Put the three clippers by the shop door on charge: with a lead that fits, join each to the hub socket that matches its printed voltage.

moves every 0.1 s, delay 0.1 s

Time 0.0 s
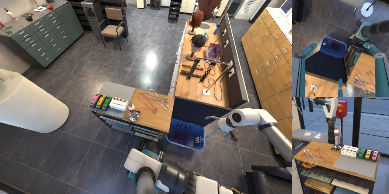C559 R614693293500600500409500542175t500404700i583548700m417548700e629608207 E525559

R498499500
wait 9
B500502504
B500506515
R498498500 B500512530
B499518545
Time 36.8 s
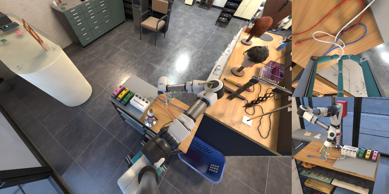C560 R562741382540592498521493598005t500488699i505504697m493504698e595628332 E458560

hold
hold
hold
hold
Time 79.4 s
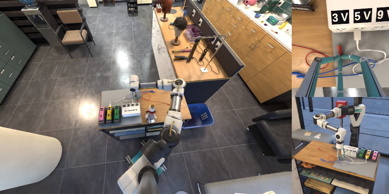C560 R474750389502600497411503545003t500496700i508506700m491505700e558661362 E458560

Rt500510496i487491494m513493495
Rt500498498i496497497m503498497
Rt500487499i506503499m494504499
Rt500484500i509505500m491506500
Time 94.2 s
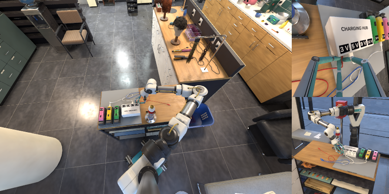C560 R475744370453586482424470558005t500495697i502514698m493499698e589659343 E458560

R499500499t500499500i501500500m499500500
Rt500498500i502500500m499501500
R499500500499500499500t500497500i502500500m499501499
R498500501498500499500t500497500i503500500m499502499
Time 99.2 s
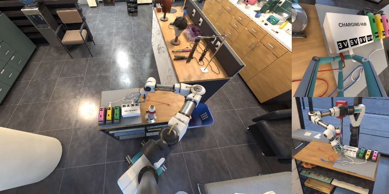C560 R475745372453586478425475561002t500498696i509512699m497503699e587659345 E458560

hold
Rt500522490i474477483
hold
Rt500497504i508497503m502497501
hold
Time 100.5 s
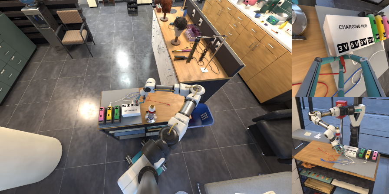C560 R474746371454586477425475561000t500499699i506504698m498505701e587660347 E458560

Rt500517492i481489491m524482486
Rt500521491i476486489m529479483
Rt500524489i473484486m532477480
Rt500526487i469482483m536475477
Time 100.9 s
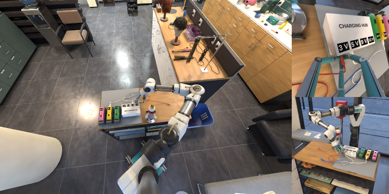C560 R474747372454586477425475561000t500499699i506503698m499505701e587660347 E458560

Rt500530485i466480480m539473473
Rt500528486i467482482m536473475
Rt500524488i469487484m529474479
Rt500502500i493507500m498486499
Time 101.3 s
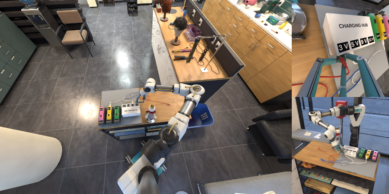C560 R474747372454586477425475561025t500515692i493485689m525501689e587660347 E458560

Rt500506497i489505497m501484496
R499498498501500498500t500509495i485502494m505482493
R498498501502499495500t500512494i481500492m509480490
R497497504502499491500t500513493i480500491m510479489
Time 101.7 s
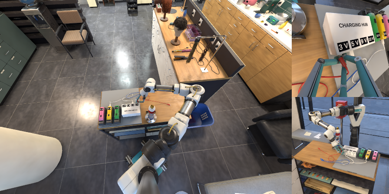C560 R474747372455586478425476561025t500514692i493485690m525500689e586660347 E458560

R496497507503498488500t500514493i480499490m509480489
R496498510504498484500t500507497i488504496m501485496
R496499512505497482500t500499502i498510503m491490503
R496499513505498481500t500498502i500511504m489491504
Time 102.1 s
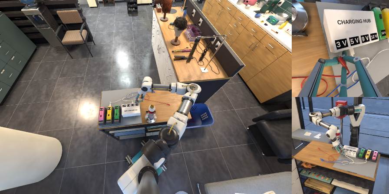C560 R474747375469593480420486559029t500516692i491483689m528499688e577661353 E458560

R496501512505498482500i498510502
R497503510506498483500t500483506i513519508m471502509
R498504508506498484500
R499505504506498486500t500503499i492507499m496489499
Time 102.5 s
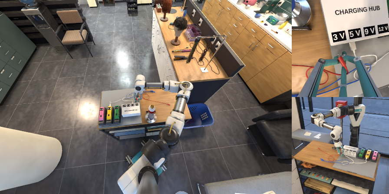C560 R475748380489598485417500556014t500509696i499488694m519502693e566663359 E458560

R499504502505499490500t500513495i481501493m508483494
R499503500504499494500t500515493i478499491m510481492
R500501500503500497500t500516491i476498488m512480489
R500500499502500498500t500517491i476497488m512480488
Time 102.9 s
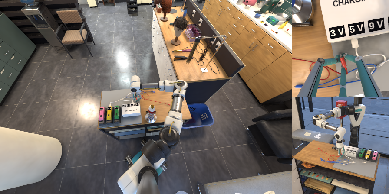C560 R475750382501600490417506555019t500511695i496486693m522501692e561664361 E458560

Rt500517490i476497487m512479487
Rt500514492i479499490m509480490
Rt500507497i488505497m499485497
R500499498t500499501i498510503m490491503
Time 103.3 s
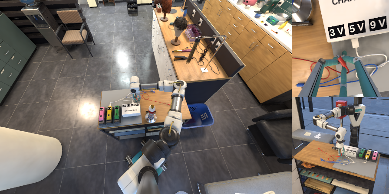C560 R475750382502600492417507555031t500517692i489482689m529498687e560664361 E458560

Rt500496502i501510503m489496504
Rt500485504i510516505m479502507
Rt500471506i521522508m465510510
Rt500468506i524524508m460513510
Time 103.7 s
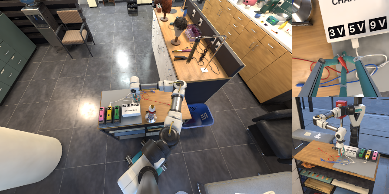C560 R475750382502600492417507555017t500510694i498487692m520502691e560664361 E458560

Rt500475505m469508507
Ri506511502m484502503
Rm493499501
Rm494499501
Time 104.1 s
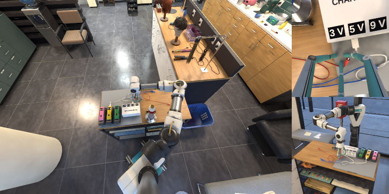C560 R475750382502600492417507555025t500481700i517509699m486510699e560664361 E458560

Ri500501500m494500501
hold
hold
Rm495501501
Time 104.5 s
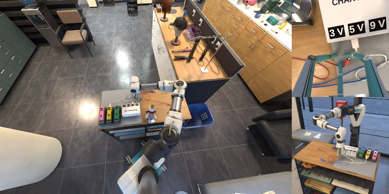C560 R475750382502600492417506555027t500480700i518510700m483509699e560664361 E458560

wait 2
R501498499
R501496499
R500493499501500500500
R499490500501501501500m499501501
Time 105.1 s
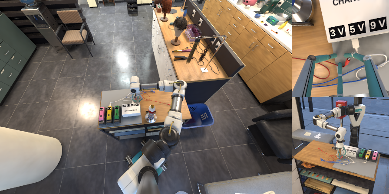C560 R476750382502600492417507555029t500480700i518510700m479510700e561663361 E458560

R498487501502503501500m502500500
R497485503502505501500m503500499
R496485504502506500500
R495486504501506500500
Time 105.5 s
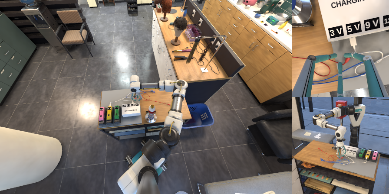C560 R475745383501600494419504559028t500480700i518510700m482510699e561662361 E458560

R495489503501505500500m501500500
R496492502501504500500
hold
hold
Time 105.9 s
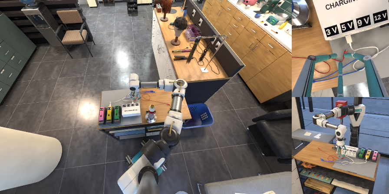C560 R473743385501600495423504563027t500480700i518510700m483510699e560662361 E458560

hold
R500499499501504500500t500501500i498499500m501499500
R499500499501508500500t500505499i495497499m505497499e501496500
R498502499502516500500t500501500i499499500m501499500
R497503500502522499500
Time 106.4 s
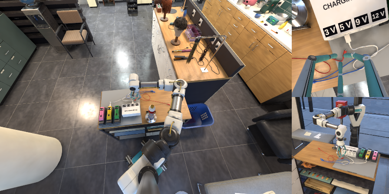C560 R473743385501600495427503568021t500484699i514508699m486509699e560661361 E458560

R496505499503528499500
R495505500503530500500
R496507499503528500500
R497509499502525500500
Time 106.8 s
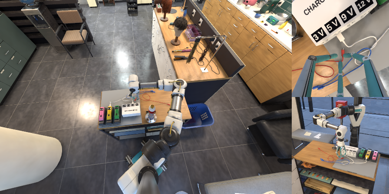C560 R472745386500600498452501588023t500482700i516509699m485509699e559662361 E458560

R497511498502517500500
R498512498501511500500
R499511498
R500508499
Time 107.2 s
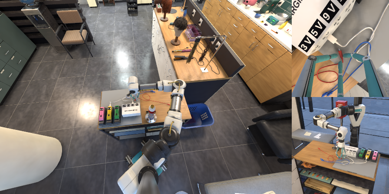C560 R471749385500600500471500596023t500482700i516509699m484509699e559664361 E458560

hold
hold
hold
Rt500505500i496498500m504498500
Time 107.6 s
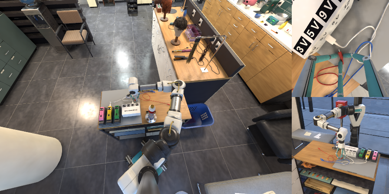C560 R471750386500600500472500596023t500482700i516509699m484509699e558664362 E458560

hold
Rt500506500i496498500m504498500
Rt500506499i496498500m504498500
Rt500506500i499500500m504498500
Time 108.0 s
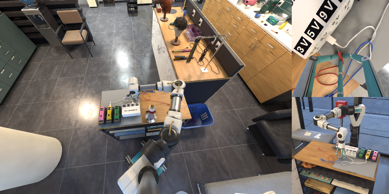C560 R471750386500600500472500596015t500486700i513507700m489507700e558664362 E458560

Rt500501500m504497500
Ri500501500m505497500
Rm505498500
Rm506498500
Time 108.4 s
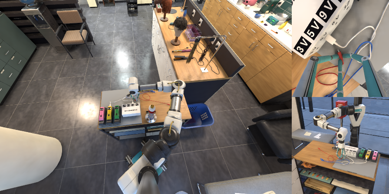C560 R471750386500600500472500596013t500487700i514507700m491504700e558664362 E458560

Rm506498500
Rt500502499m503499499
Rt500508498i491495497m510496496
Rt500513495i483491493m517491492
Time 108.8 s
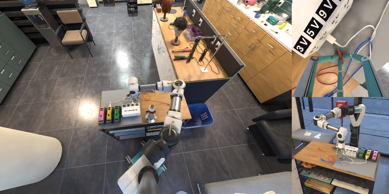C560 R471750386500600500472500596009t500489699i513508700m494502699e558664362 E458560

Rt500516493i478487490m521489490
Rt500513494i478486490m519491491
Ri480486491m519492491
R501500498t500511496m519491491
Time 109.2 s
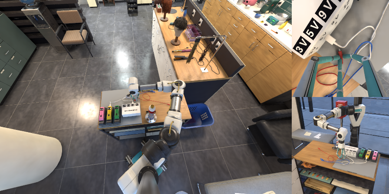C560 R471751386500600500472500596005t500493697i512508699m496500698e558664362 E458560

R501501498
hold
hold
R501502498500500500500
R501502498501500502500
